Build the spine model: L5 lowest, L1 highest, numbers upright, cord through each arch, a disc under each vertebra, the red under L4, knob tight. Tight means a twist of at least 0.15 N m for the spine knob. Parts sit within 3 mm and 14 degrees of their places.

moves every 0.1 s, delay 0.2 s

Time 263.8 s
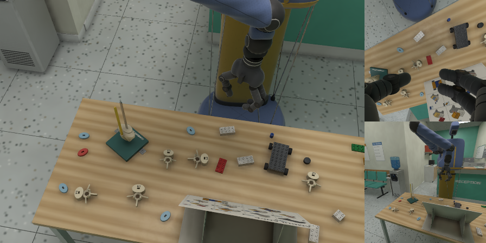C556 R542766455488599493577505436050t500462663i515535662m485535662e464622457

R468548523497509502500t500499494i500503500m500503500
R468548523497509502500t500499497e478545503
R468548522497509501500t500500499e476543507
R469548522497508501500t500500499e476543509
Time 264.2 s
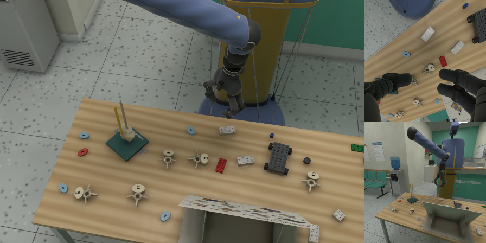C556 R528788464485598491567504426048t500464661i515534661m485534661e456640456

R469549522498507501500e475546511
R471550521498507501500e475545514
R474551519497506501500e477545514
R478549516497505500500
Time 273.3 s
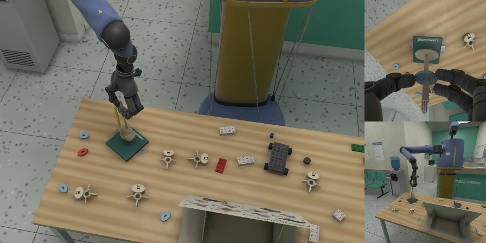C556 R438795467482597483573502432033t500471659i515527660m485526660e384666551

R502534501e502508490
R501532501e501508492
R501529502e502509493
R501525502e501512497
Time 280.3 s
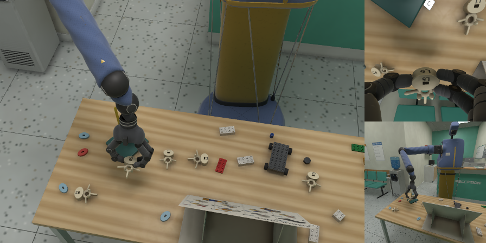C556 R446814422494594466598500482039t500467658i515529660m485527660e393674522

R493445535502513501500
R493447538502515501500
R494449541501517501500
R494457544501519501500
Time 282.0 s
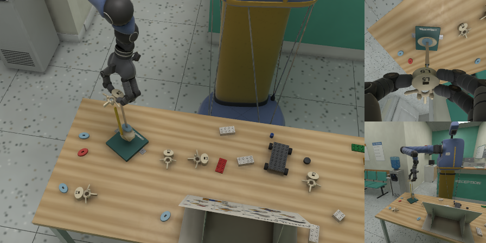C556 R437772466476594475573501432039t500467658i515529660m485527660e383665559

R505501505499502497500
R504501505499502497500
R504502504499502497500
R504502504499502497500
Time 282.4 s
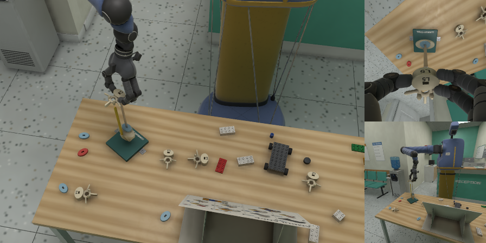C556 R438773467480595475571497430039t500467659i515529660m485527660e383665562

R503503503
R502504502500500499500
R502504501
R502504501
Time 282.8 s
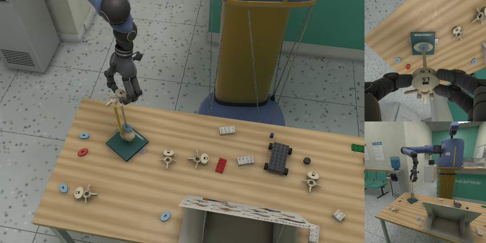C556 R439775468483595474569493428039t500467659i515529660m485527660e383666565

R501498501
hold
hold
hold
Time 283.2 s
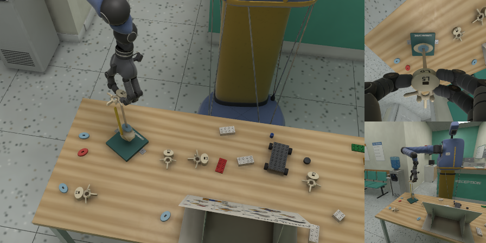C556 R439776469483595474569493428038t500467658i515528660m485526659e383666565

hold
hold
R502496501
R502494500
R502492500
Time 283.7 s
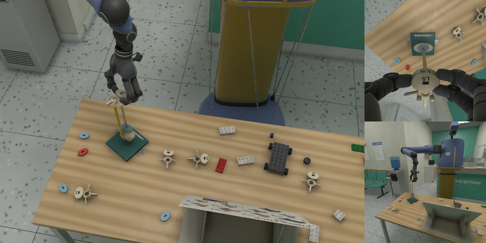C556 R439775468483595475569493428038t500467659i515529660m485526659e383666565

R502491501
R501491501
R501493501
hold
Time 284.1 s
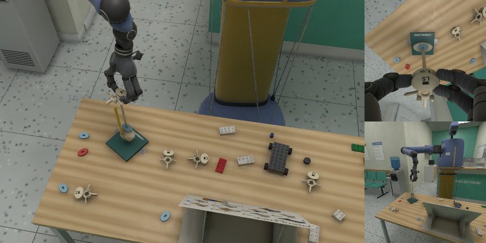C556 R439773468483595474569493428038t500467659i515529660m485526659e383666565

hold
hold
R501499501
R500501500500501500500
R500503499
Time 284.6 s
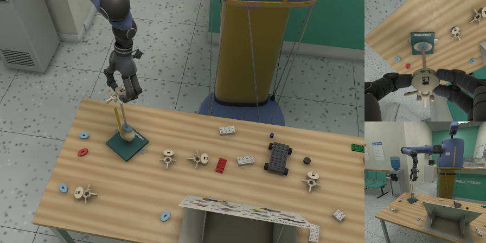C556 R439772468483595475569493428038t500467659i515529660m485526659e383666565

R500504499499501499500t500506499i500491496m500495499
R501503500
R501503501
R501503501
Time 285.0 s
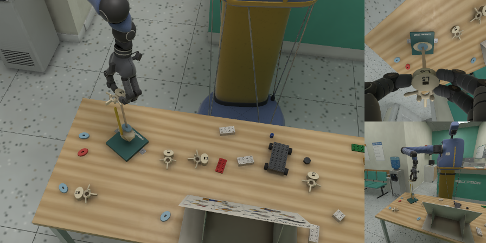C556 R439773467483595474568492427038t500466659i515529660m485526659e383666565

R501504501
R501504501
R501498501
hold
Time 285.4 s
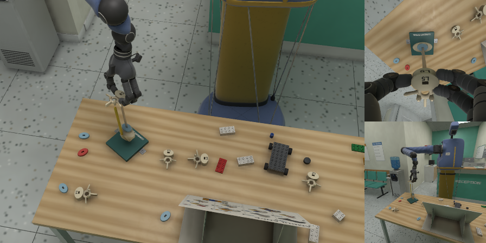C556 R439775467484595474568492427038t500466659i515528660m485525659e383666565

hold
hold
hold
hold
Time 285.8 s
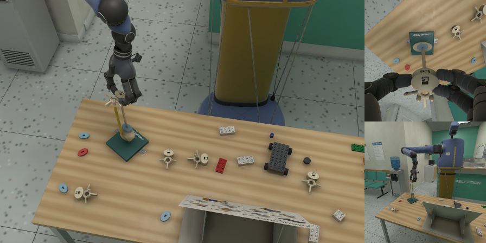C556 R439775467484595474568492427038t500466659i515528660m485525659e383666566

R502497501
R502494501
R502492501
R501491501
R501492500
R502493501
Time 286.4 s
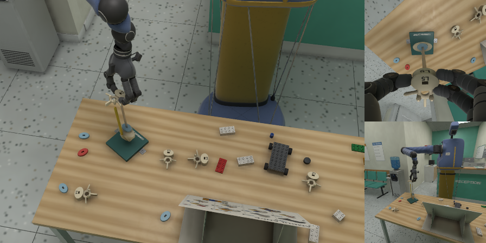C556 R439774467484595474568492427038t500466659i515528660m485525659e382666566

R502496501
hold
hold
R501498501
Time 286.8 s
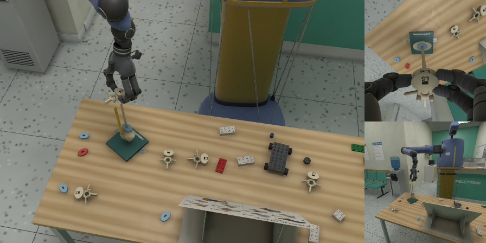C556 R439772467484595474568492427038t500466659i515528660m485525659e382666566

hold
hold
hold
R501498502
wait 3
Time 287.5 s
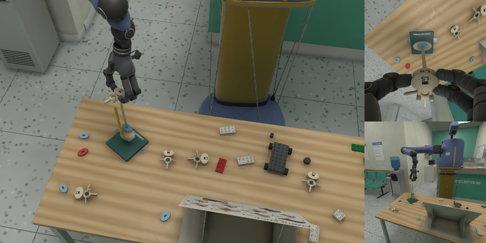C556 R439772468484595474568492427038t500466659i515528660m485525659e382666566

R501499500501500500500
R501501499
R500503498502501501500
R500504499
R501503499501500501500t500508497m500497499
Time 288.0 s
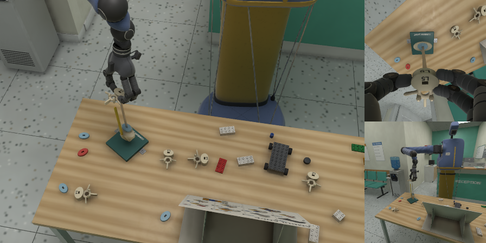C556 R438772467484595475568492427038t500466659i515528660m485525659e383666565

R501503500501500501500
R501503500
R501504501
R501504501
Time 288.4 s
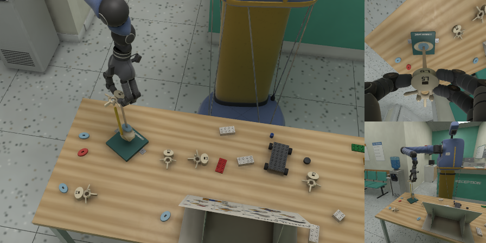C556 R438774466483596477568495427038t500466659i515528660m485525659e383666562

R501498501
hold
hold
hold
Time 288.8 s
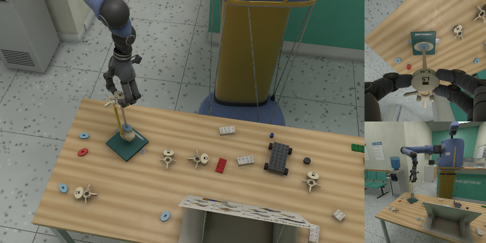C556 R438775466482596477568495427038t500466659i515528660m485526659e383666561

hold
hold
R502497501
R502495501
R501492501
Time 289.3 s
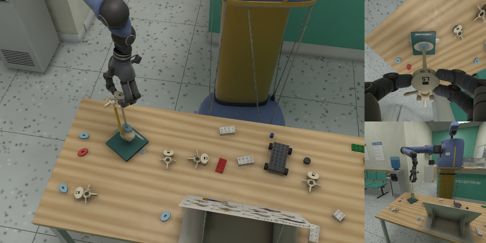C556 R438775466482596477568495427038t500466659i515528660m485526659e383666561

R501491501
R501492501
R502493501
hold
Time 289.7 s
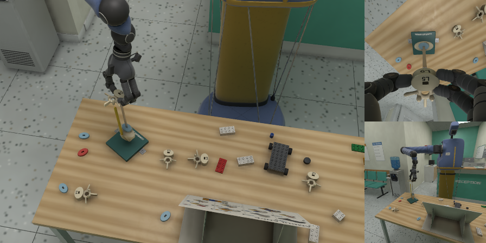C556 R438773466482596477568495427038t500466659i515528660m485526659e383666562

hold
hold
R501499501
R501501501499500500500
R501503501
